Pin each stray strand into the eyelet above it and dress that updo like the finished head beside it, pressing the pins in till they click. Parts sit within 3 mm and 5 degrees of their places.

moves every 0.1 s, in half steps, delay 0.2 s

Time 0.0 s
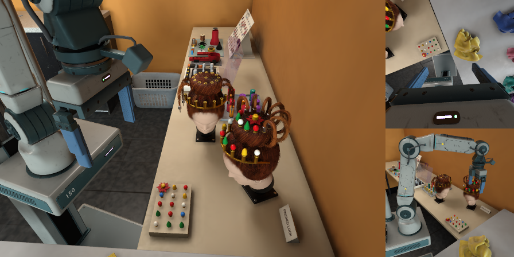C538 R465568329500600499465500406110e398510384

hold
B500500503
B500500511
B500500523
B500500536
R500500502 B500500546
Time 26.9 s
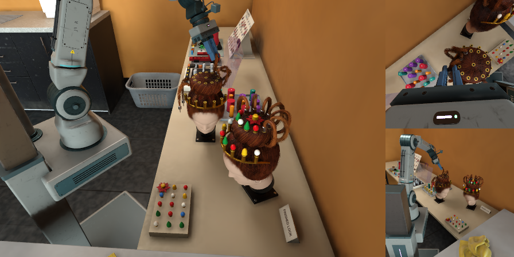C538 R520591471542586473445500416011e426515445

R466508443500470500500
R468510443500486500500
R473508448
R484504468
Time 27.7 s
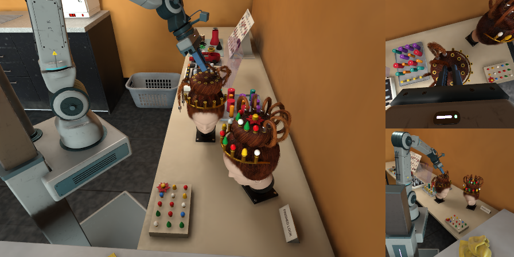C538 R511593455549586489477500403011e408509429

R533500549
R519500529
R506500509500500500500
hold
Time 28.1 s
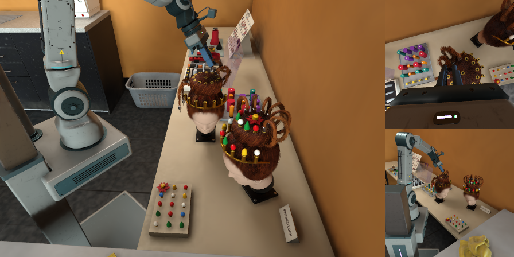C538 R517593465549586488477500403011e416511434

hold
R500506500
R500514500
R502526500
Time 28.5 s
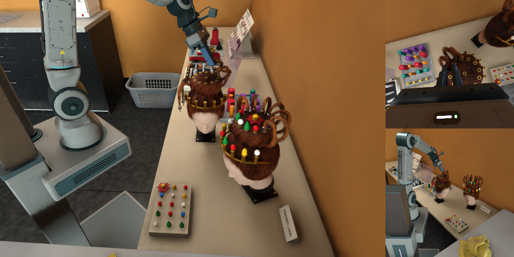C538 R518593465549586488477500403011e417511435

R502534500
R500534500
R498530500
R498522500
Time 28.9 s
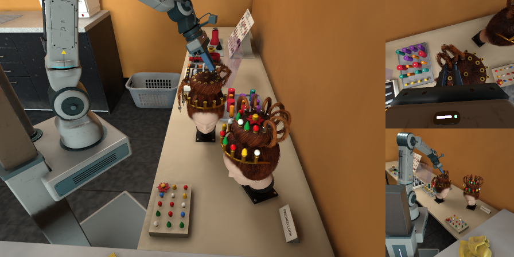C538 R518599465549586488477500403011e418511436

hold
hold
R500508500
R500502500501500504510
R500502500500500502507
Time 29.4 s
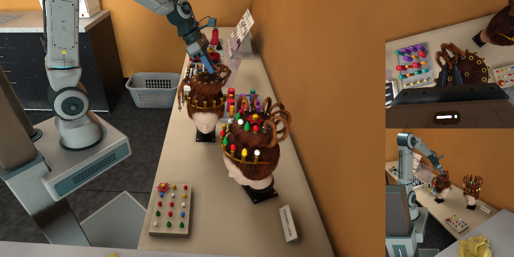C538 R518600465550586488477501403011e419511437

R500500500
hold
hold
hold
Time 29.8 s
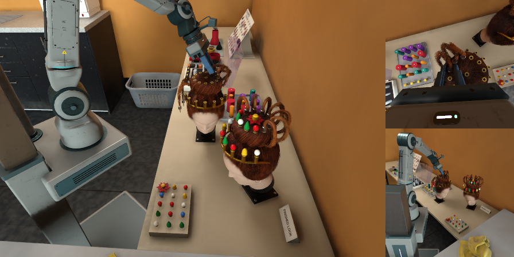C538 R518601465549586488477500403018e419512437

R488480502
R477462506500502500503
R468460516500508500500
R468474526500516500503
R470506548500530500500
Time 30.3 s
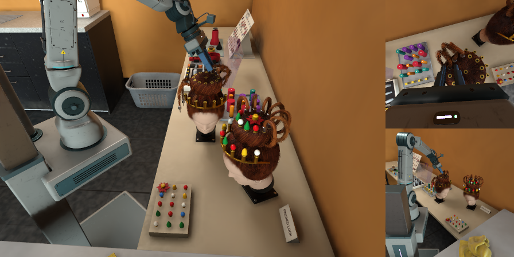C538 R516596466549586488476500403021e416511435

R473534566500546500504
R484550572500562502500
R495552566500570502500
R505552554500574500500
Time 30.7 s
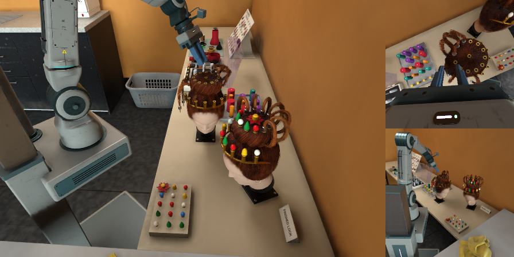C538 R509597475546586478456501410028e418512440

R510552545500574500500
R514558536500572500500
R519566525500572500500e574570566
R519582507500570500500e574570550
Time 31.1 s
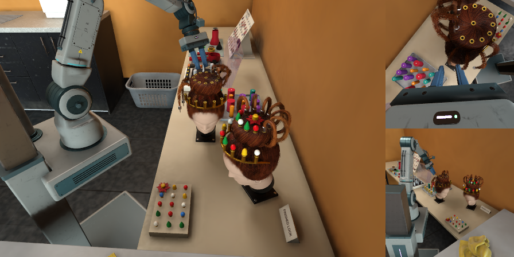C538 R509608488527587459416500446028e433522459

R516592487500564500500e565566535
R508580478500546500500
R503558479502526498500
R500530488502510498500
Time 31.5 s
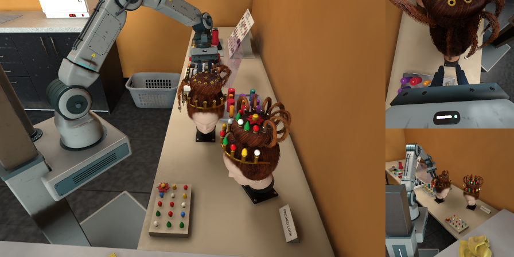C538 R513624490503587450400500494028e448537471

hold
R500500500500500500500
hold
R500500498
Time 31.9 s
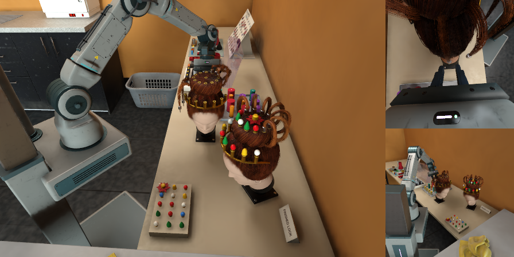C538 R513633487497587451400501506028e451541472

R500506490
R501512480
R500516474
R498516476
R498510486
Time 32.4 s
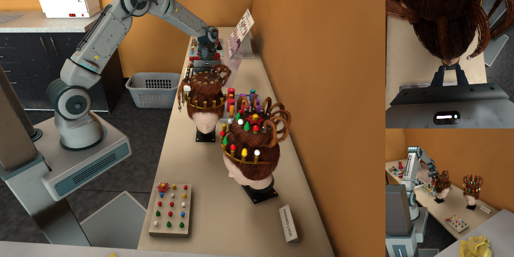C538 R513634485497587451400501506028e451540472

hold
R500500500
R500500500500500500472
hold
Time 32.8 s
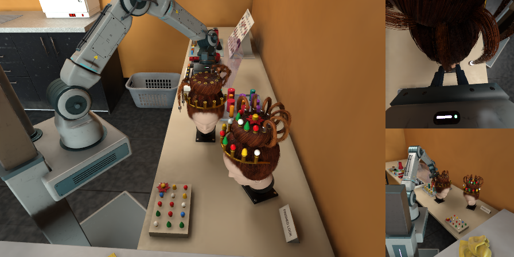C538 R513636482497587451400501506028e451540471

hold
hold
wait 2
R500476500
R500446502
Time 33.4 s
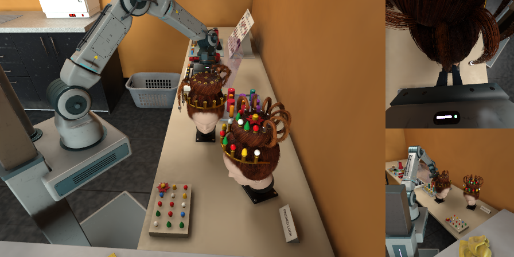C538 R513636482498587451400501506011e451540471

R498414502
R498396502500498500500
R500404502500486500500
R500424500498470500500
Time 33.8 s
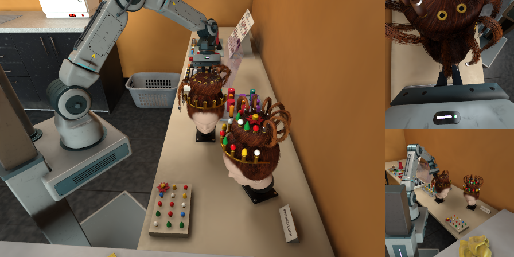C538 R513623482498587451400501506011e448536469

R500442498498450500500
R499450496500434500500e454452455
R497452496500426500500
R499452494500424500500
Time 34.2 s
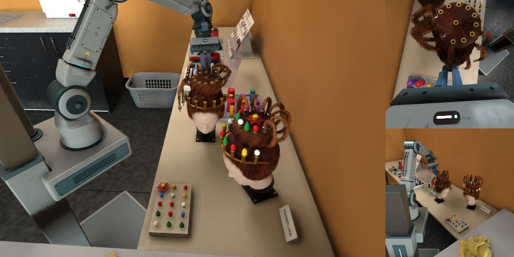C538 R513607482511587452402501478011e441528464

R499452494500424500500
R498454488500426500500
R497462484500426500500
R496470478500426500500
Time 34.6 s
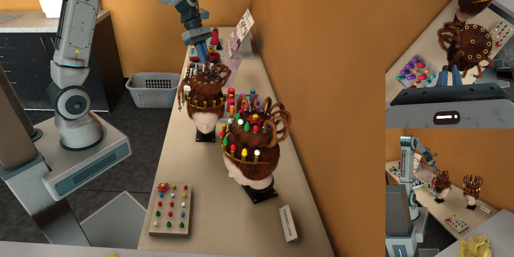C538 R512597481536587465429501429011e429518451

R496480474500424500500
R497488470500424500500
R498494466500430500500
R498498464500436500500
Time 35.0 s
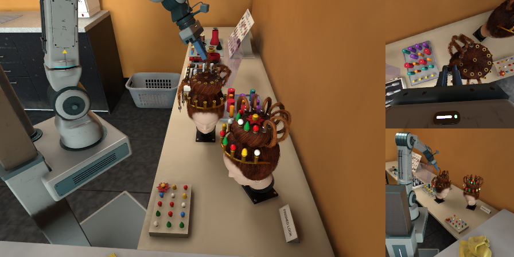C538 R511592476549586489478501402011e416511438

R496502454500446500500
R498506441498460500500
R501508437498476500500
R502508441498488500500
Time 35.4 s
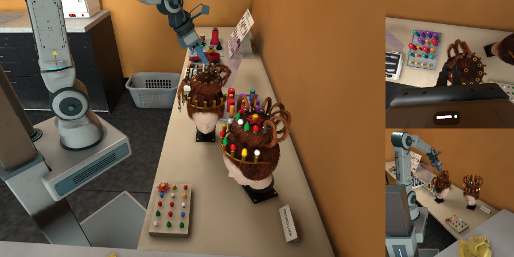C538 R511591467550586511521500402011e408509429

R501506457
R501502480
R501500508
R502500534
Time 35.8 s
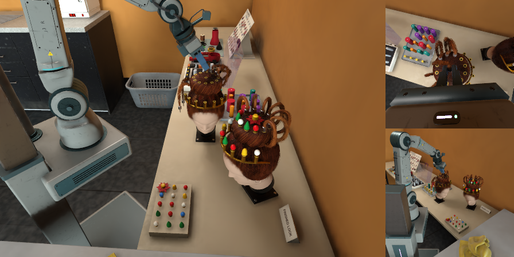C538 R511593456548586514529500404011e405509426

R503500550
R504500556
R503502542
hold
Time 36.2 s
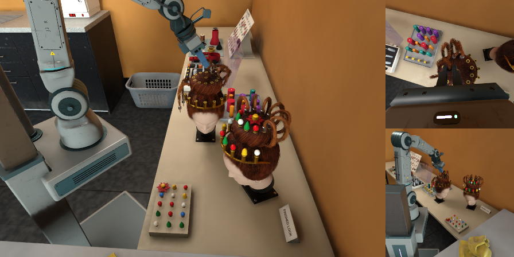C538 R512593464548586514529499404011e407509428

R501500504
hold
hold
R500504498
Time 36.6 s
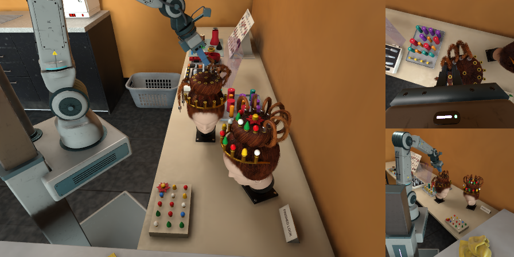C538 R512593468549586514529499404011e409509429

R500510498502500500500
R500522498
R500532498
R500534500
